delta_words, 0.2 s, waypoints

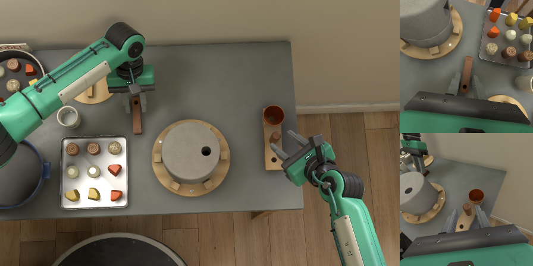R 203 1247 253, -46 66 60, 80 0 60, 42. L -159 1308 356, 3 87 -50, -100 -1 -7, 29. Base. Camera 1348, 0 98 22, 100 0 0

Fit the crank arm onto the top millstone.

R right 0 L down 18 near 2 tipaway 0 B500500500
